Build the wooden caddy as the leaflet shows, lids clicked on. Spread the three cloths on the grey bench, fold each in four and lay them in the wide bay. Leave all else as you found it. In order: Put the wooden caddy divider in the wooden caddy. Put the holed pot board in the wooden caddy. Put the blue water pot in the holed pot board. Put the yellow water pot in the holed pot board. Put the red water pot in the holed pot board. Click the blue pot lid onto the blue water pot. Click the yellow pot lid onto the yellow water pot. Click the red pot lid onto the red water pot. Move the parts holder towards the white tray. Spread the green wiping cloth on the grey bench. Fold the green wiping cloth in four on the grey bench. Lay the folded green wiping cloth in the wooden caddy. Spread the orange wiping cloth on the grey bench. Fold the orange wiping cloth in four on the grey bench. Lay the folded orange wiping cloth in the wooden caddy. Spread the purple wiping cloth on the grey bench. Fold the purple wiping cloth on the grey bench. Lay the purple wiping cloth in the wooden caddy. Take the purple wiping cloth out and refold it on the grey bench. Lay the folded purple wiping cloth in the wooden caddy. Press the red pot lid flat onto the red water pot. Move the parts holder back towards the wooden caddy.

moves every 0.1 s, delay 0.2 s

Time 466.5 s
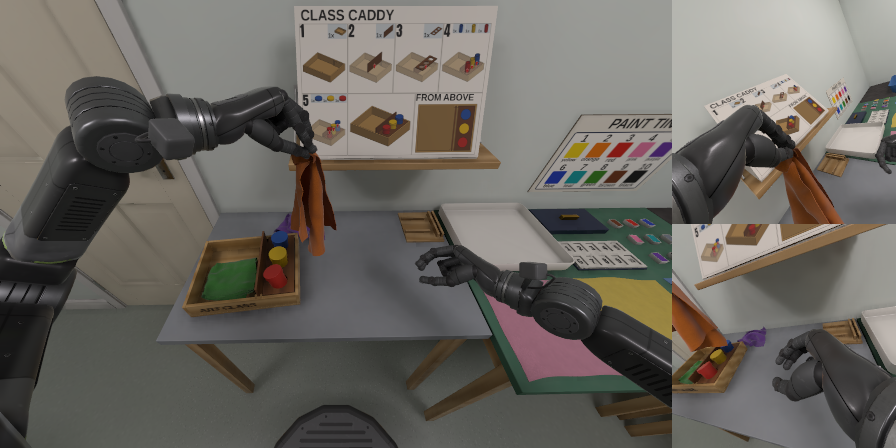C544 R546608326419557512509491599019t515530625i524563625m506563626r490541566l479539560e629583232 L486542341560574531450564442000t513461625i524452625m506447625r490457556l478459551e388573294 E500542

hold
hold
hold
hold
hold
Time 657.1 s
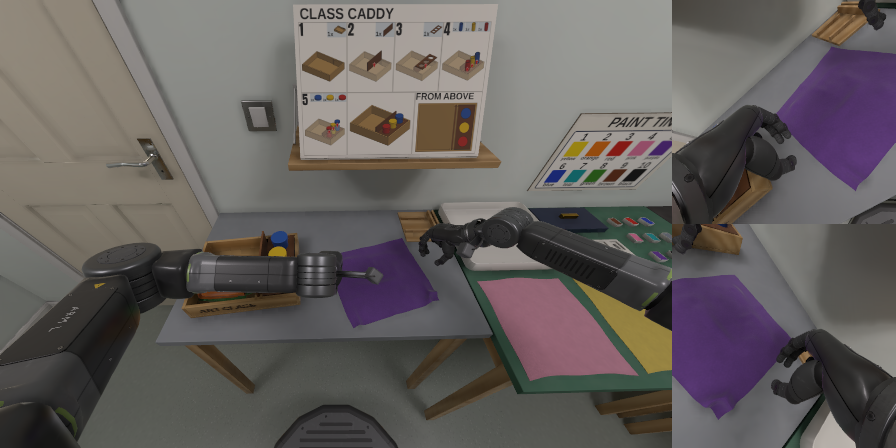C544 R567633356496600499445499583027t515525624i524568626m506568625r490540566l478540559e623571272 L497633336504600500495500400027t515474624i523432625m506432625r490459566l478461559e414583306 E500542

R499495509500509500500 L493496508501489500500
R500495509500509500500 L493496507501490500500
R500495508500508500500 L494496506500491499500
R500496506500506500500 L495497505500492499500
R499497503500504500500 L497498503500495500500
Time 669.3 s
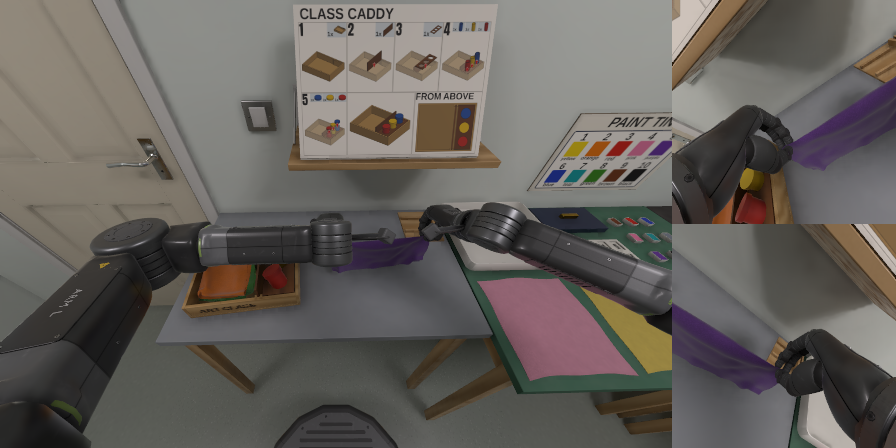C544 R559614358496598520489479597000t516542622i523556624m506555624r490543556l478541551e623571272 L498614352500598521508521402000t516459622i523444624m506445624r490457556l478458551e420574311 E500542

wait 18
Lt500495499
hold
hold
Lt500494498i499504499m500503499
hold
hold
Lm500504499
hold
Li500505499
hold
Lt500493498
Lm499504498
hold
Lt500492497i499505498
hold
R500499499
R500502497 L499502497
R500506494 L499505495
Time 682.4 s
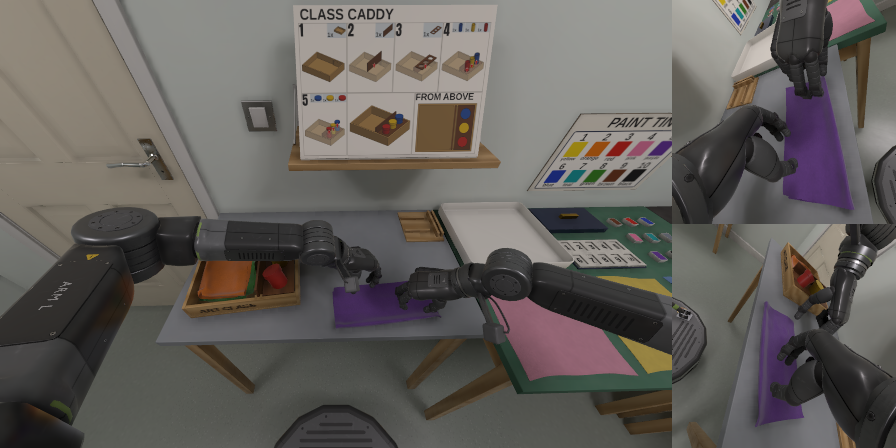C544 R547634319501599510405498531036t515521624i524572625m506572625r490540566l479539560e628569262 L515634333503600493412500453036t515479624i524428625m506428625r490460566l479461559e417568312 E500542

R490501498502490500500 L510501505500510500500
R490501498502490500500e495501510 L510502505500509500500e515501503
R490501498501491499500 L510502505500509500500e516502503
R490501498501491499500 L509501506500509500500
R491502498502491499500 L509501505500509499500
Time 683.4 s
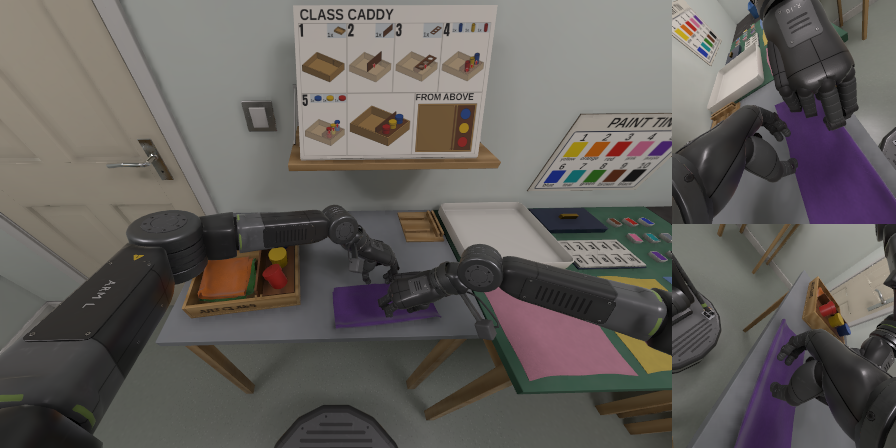C544 R537637318498599516400499495036t515521624i524572625m506572625r490540566l479539560e623573271 L527637340501600491401500487036t515479624i524428625m506428625r490460566l479461559e432572314 E500542

R495507500500499500500 L503506498500501500500
R496507500 L502507498
R496507500 L502507498
R496506501 L502506498
R496506501 L502506498
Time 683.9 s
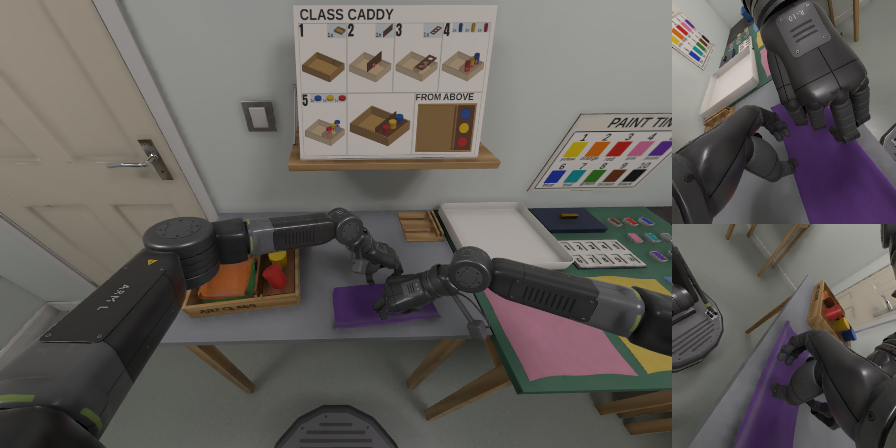C544 R534641318498599517400499491036t515521624i524572625m506572625r490540566l479539560e621575273 L529640340501600491400500491036t515479624i524428625m506428625r490460566l479461559e435575313 E500542

R496505500 L502505498
R497504500 L502504498
R498502500
hold
L499499500
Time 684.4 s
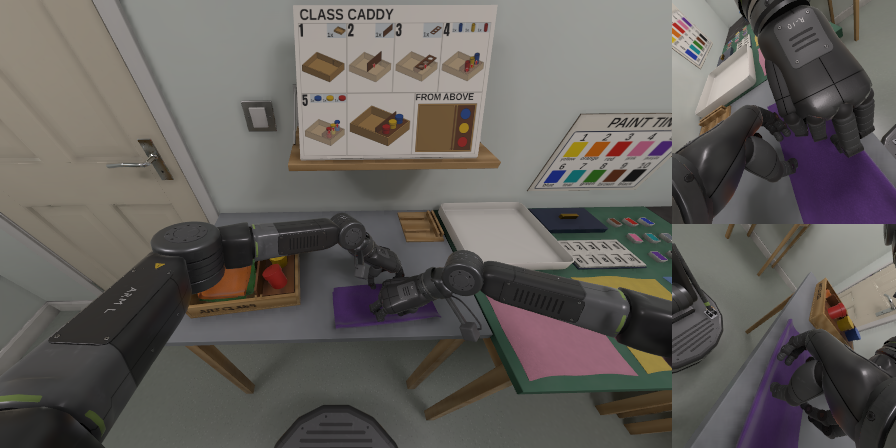C544 R533644319498599517400499491036t515521624i524572625m506572625r490540566l479539560e620577275 L531644339501600491400500491036t515479624i524428625m506428625r490460566l479461559e437577313 E500542

hold
L499499499
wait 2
R499501499 L499501499
R499503499 L499503499
R499504498 L499505499
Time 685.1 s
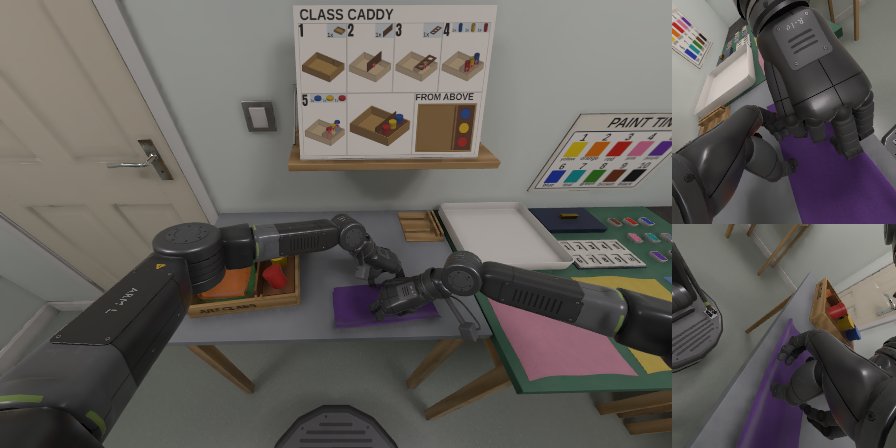C544 R533644319498599517400499491036t515521624i524572625m506572625r490540566l479539560e619578275 L531644339501600491400500491036t515479624i524428625m506428625r490460566l479461559e437578313 E500542

R499503498501500500500 L499504499501501500500e502499500
hold
L500499499
hold
hold
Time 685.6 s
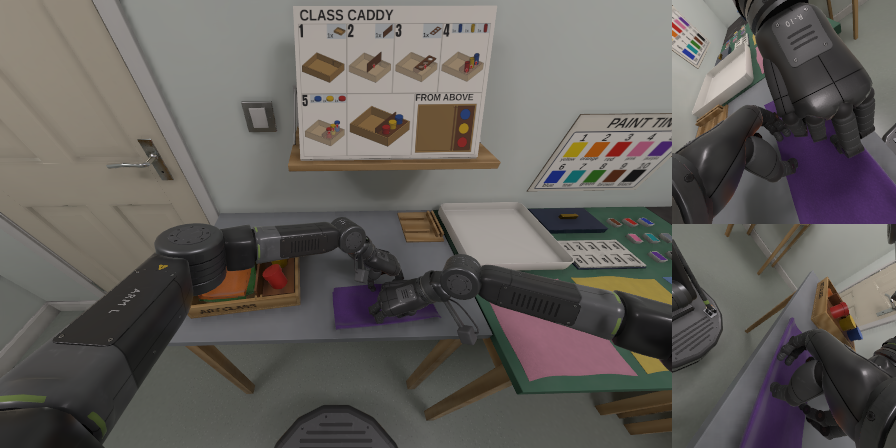C544 R533646319498598518400499491036t515521624i524572625m506572625r490540566l479539560e619578274 L531647339501600492400500492036t515479624i524428625m506428625r490460566l479461559e438578313 E500542

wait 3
L499499498
hold
hold
L499498499
hold
R499500499 L499499499
R499502500 L499501499
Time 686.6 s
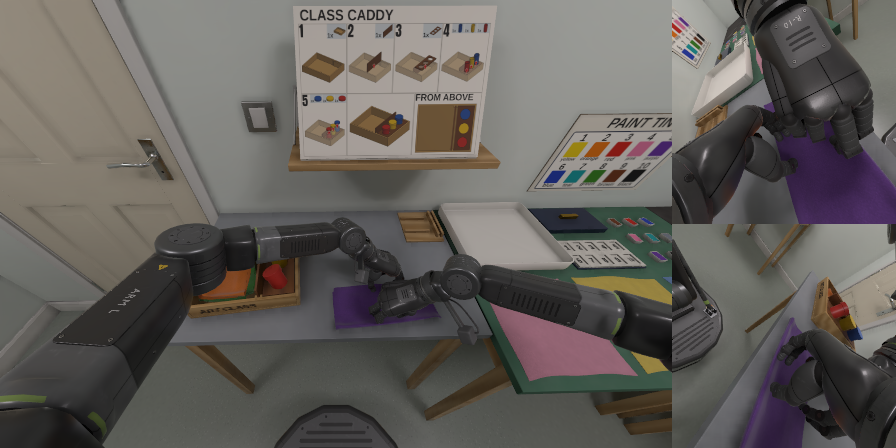C544 R533646319498598518400499491036t515521624i524572625m506572625r490540566l479539560e619578274 L531646339501600492400500492036t515479624i524428625m506428625r490460566l479461559e438578313 E500542

R499503500 L499503499
R499504500 L500504499
R499504500 L500504498
R499505500 L500504498
R499504500i499501500 L499504498
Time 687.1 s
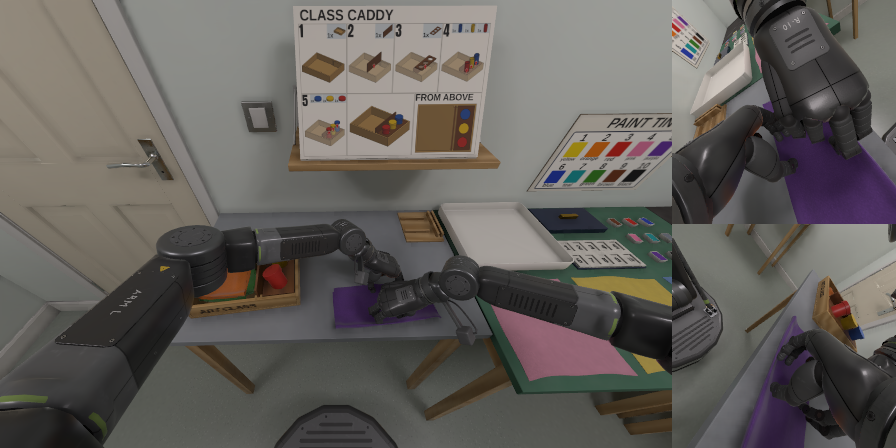C544 R533648319498598518400499491036t515521624i524572625m506572625r490540566l479539560e619579275 L531648339501600492400500492036t515479624i524428625m506428625r490460566l479461559e438579312 E500542

R500504500 L499504499
Ri500502501
R500502500
hold
L498502499m500499501
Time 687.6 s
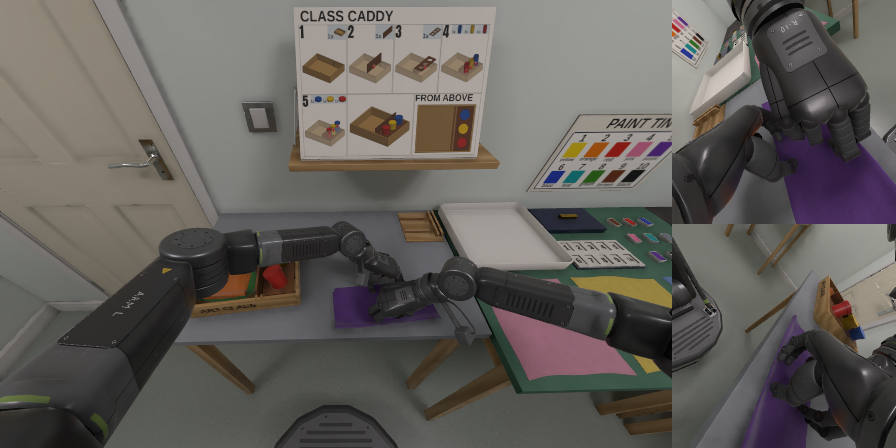C544 R532649320497598518400499491035t515521624i523571625m506572625r490540566l479539560e619580275 L531649339501600492400501492036t515479624i524428625m506428625r490460566l479461559e439580313 E500542

Ri500503501
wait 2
Ri501504501
R501502499
hold
Ri501504501 Lm500498502
Lt500500501
hold
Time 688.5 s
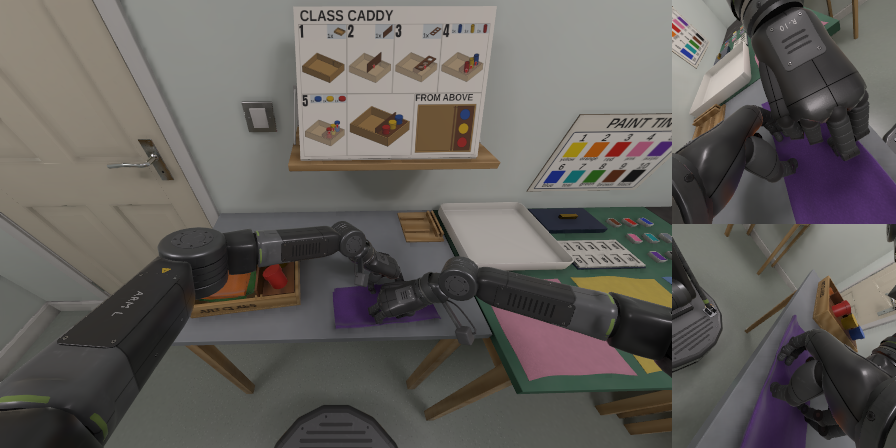C544 R533649320497598518400499491036t515521624i524572626m506572625r490540566l479539560e619580275 L531649339501600492400501492036t515479624i524428625m506428625r490460566l479461559e438580312 E500542

Lm500498501
Ri501504500
R500503499500500500500 L498502499
R500502499500500501500 L498502499500500499500
R500502499 Lt500500499m500498501
R500502500500500500500
hold
L499502499m500498500
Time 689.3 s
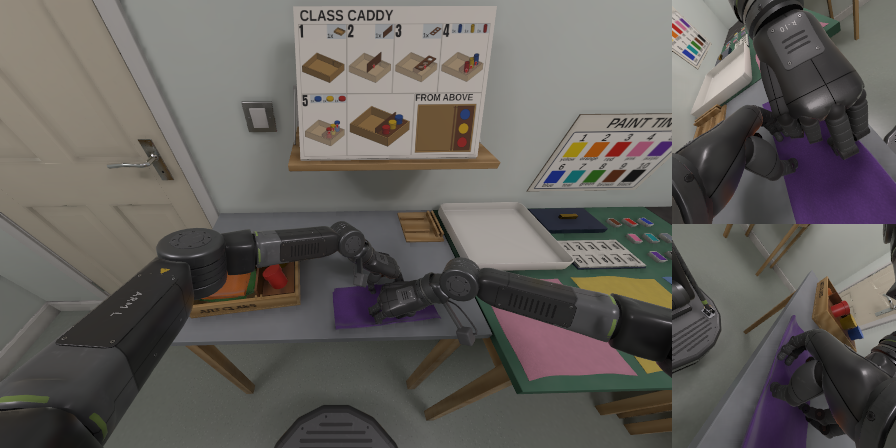C544 R533649320496598518400497491036t515522624i524573625m506572625r490540566l479539560e619580274 L531649339502600492400502492035t515478625i524428625m506428626r490460566l479461559e438580312 E500542

R499502499
hold
Rt499499500i500502500
Ri500502501
hold
Ri500502501
Rt500499501
hold
R500502500500500500500 L499502499t500500501
R500503500499500501500
Lm500498501
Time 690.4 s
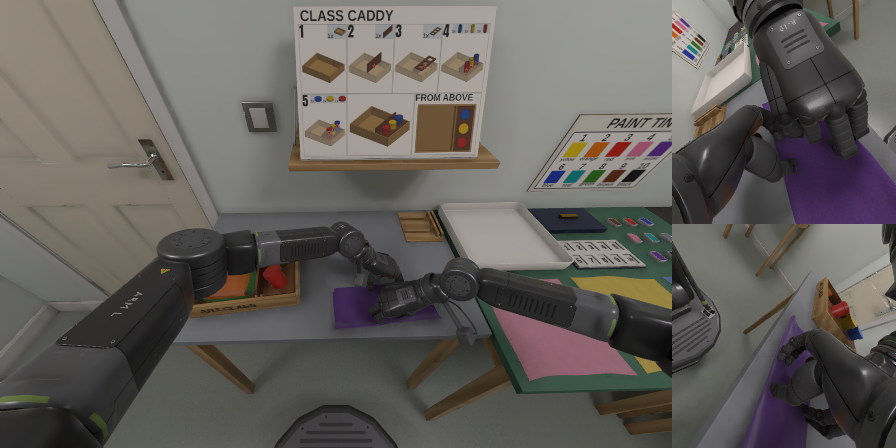C544 R532649320495598518400497491036t515521625i524572626m506572625r490540566l479539560e619580274 L531649339502600492400502492036t515479624i524428625m506428625r490460566l479461559e438580312 E500542

R500502499500499501500i500502500
Rt501499500
hold
R500502500
Rt501499500i500500499 Lt501501500m500499501
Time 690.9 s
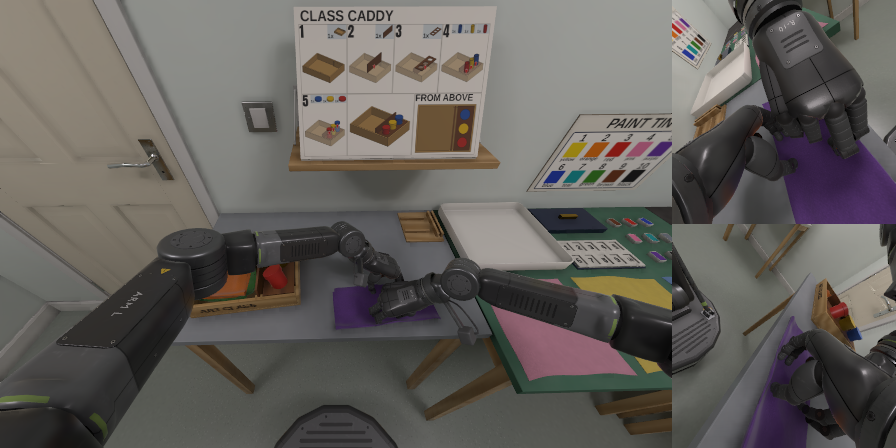C544 R533649320494598517401495490036t514522625i524574626m506572625r490540566l479539560e619580274 L531649339502600492400501492036t515478625i524428625m506427625r490460566l479461559e438580312 E500542

Ri500499500 L499502499
Ri500499500
Rt501498500i500499500 Lt500500499m500499500
Ri500499500 L498502499
hold
Lt501500500
hold
Lm500500501
R499502499
R499503499500500499500i500499500
Rt501498501 Lt500500501
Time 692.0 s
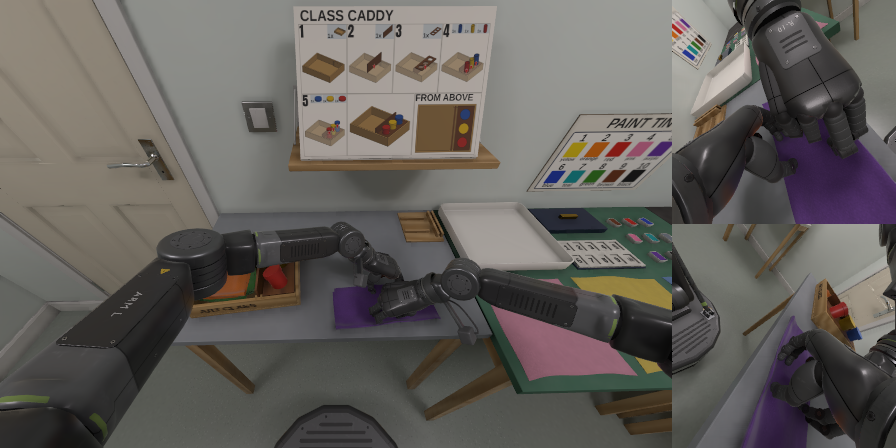C544 R533649320494598517401495490036t515522624i524573626m506572625r490540566l479539560e619580274 L531649339502600492400502492036t515479624i524428625m506427625r490460566l479461559e438580312 E500542

R500502499
L498503499
hold
hold
Rt502498500 L498502499
hold
Lm501500500
Ri501500499
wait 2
Ri500501500 Lt500499500i500501500m499501500
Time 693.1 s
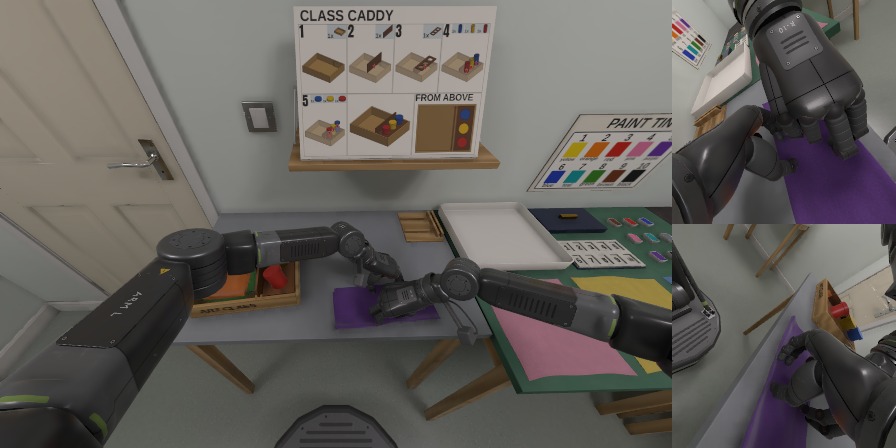C544 R533649320494598518401496490036t515521624i524572625m506572625r490540566l479539560e619580274 L531649339502600492400502492036t515478625i524428625m507428626r490460566l479461559e438580312 E500542

Rt500504501i499497501m500496501 Lt500494500i500505500m499506500
Rt500504500m500496500
Rt500505500i500496500m500495500 L499502500t500494500i500505500m500505500
Rt501506500i500495500m500495500 Lt500494500i500505500m500505500
Ri500495500m500495500 Lt500494500i500505500m500505500
Rt501505500i500495500m500495500 Lt500494500i500506500m500505500
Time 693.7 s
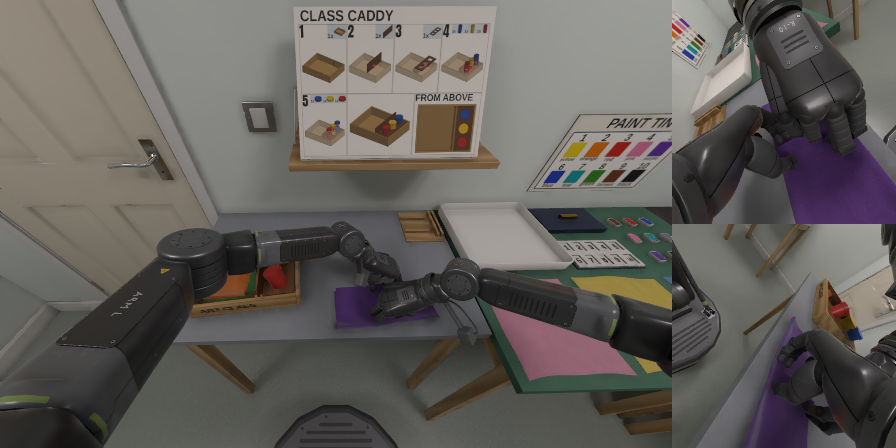C544 R533649320495598518401496490030t514524624i524570625m506568625r490540566l479539560e619580274 L531649339502600492400501492025t515474625i524433625m506433625r490460566l479461559e438580312 E500542

Rt501505500i500495500m500495500 Lt500494500i500506500m500505500
Rt501505500i500495500m500495500 Lt500494500i500506500m500505500
Rt501505500i500495500m500495500 Lt500493499i500506500m500505500
Rt501505500i500494500m500495500 Lt500492499i500507500m500505500
Rt500505500i500494500m500495500 Lt500492499i500507499m500505500
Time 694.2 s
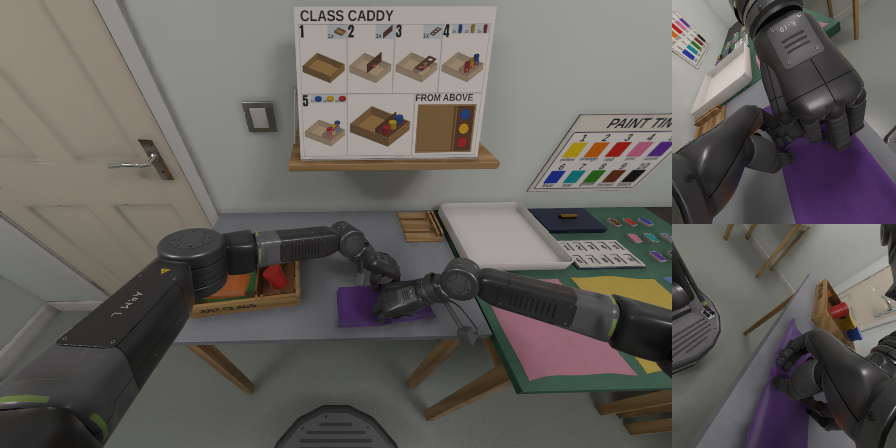C544 R533649320494598518401496490015t514531625i524563626m506560625r490540566l479539560e619580274 L531649339502600492400501492011t515467625i524441626m506441625r490460566l479461559e438580312 E500542

Rt500506500i500494500m500494500 Li499508499m500506500
Rt500507499i500494499m500494499 L498502499t500498499i499507498m500506499
Rt501508499i500493499m500493499 Lt500494498i498504498m500503498
Rt501508499i500494499m500494499 Lt501488496i498506498m499505497r500500499l500499499
R500502499t501505499i500499500m500497499 Lt501482495i497507498m499506497r500500497l500500497
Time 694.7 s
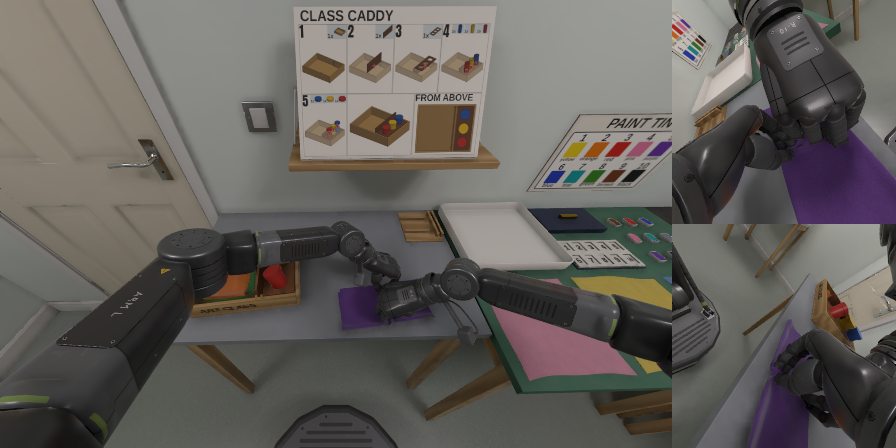C544 R533649320494598518401496490002t514536625i524554626m506553626r490540566l479539560e619580274 L532649339503600492400502492001t515463625i525448626m507446626r490460566l479461559e438580312 E500542

Rt502512497i499497499m499494497r500500499l500500499 Lt501482494i498509497m499507496l501500497
Rt502517495i498494498m499492496r500500497l500500497 Lr500500497l501499497
Rt502519493i498493497m499490495 Lm499508496r500500497l501499498
Rr500500497l501500497 Lr500500497l500500498
Rr500500497 Lr500500497l500500498
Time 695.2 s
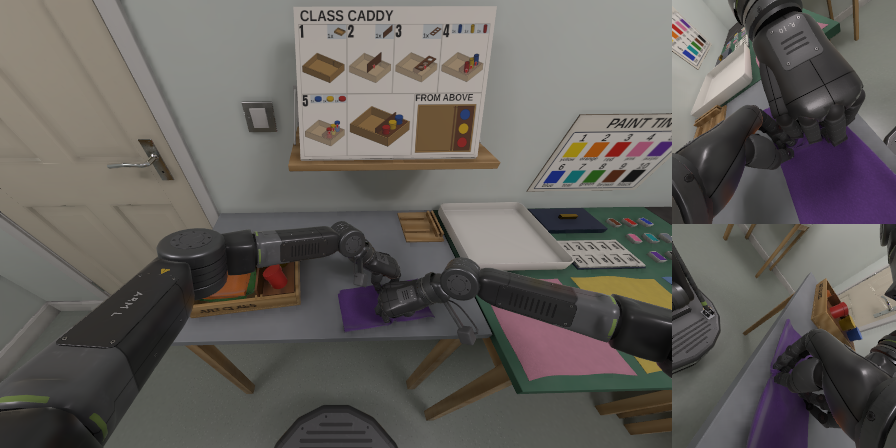C544 R533649320494598518401496490000t514537626i524552626m506552627r490540565l479539559e619580274 L531649339502600492400502492000t515462625i525448626m506446626r490460563l479461556e438580312 E500542

Rr500500497l501501498 Lr500500497l500500498
Rr500500497l500500498 Ll500499498
Rr500500497l500500498 L498502500r499499498
R500503499l500500498 Ll500499499
Rr500501498l500501498 Ll500499499
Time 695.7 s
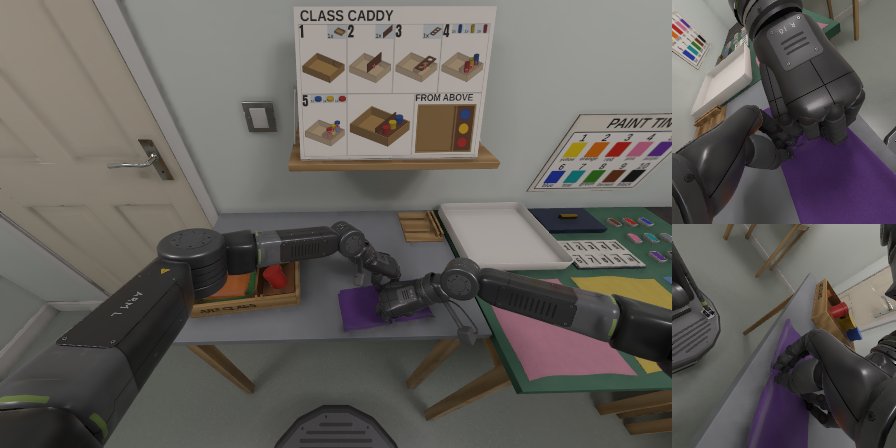C544 R533649320494598518401496490000t514537625i524551625m507552627r490540560l479540554e619580274 L531649339502600492400502492000t515462625i525448626m506446626r491460558l479460552e438580312 E500542

R500502499 Lr500499499
Rl500501499
Rr499501499l500501499 Lr500498499
hold
Rr500501499l500501499
R500503499r500502499
hold
R500502499
L498503500
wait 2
R500499499 L498500500
R500496499 L498496500
R500492499 L498492500
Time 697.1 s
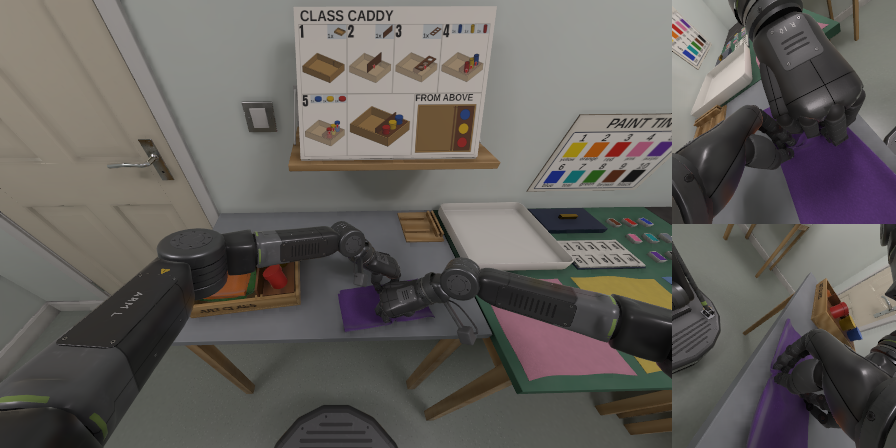C544 R533649320494598518401496490000t514537625i524551625m507552627r490543556l478542551e619580274 L531649339502600492400502492000t515462625i525448626m506446626r490457556l478458551e438580312 E500542

R499487499 L498487500
R499485498 L498485499
R499485498 L499485499
R499486498 L500486500
R499486499 L500486500
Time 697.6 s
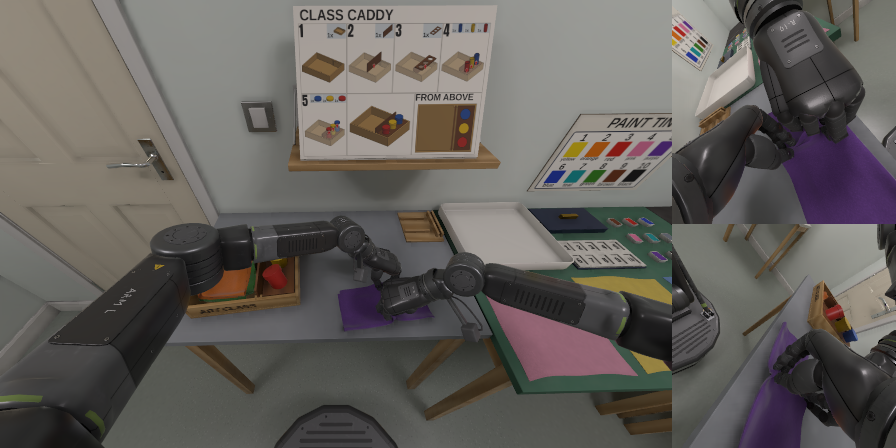C544 R533644319494598517401496490000t514537625i524551625m507552627r490543556l478542551e620578273 L531644339502600492400501492000t515462625i525448626m506446626r490457556l478458551e436578313 E500542

R499486499 L499486500
R499486499 L499485500
R499489499 L499488500
R499492499 L499492499
R499495499 L499496499
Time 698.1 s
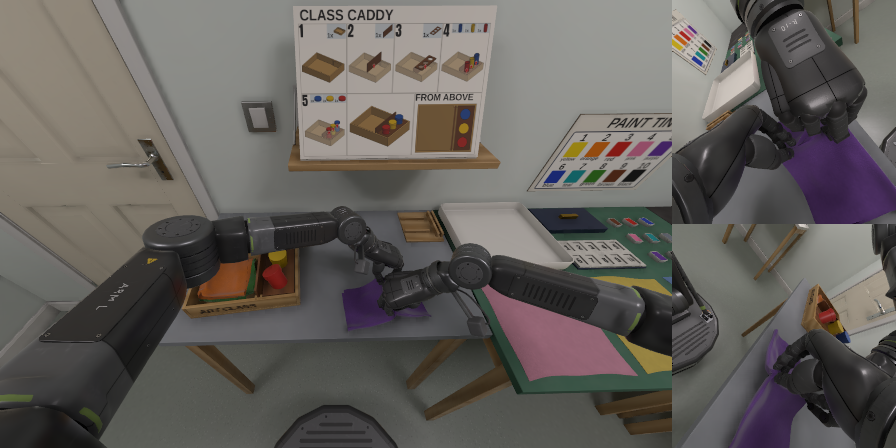C544 R533637319494598517401496490000t514537625i524551625m507552627r490543556l478542551e621576273 L531637339502600492400502492000t515462625i525448626m506446626r490457556l478458551e435574314 E500542

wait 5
R499499498
hold
R499500498
hold
hold
hold
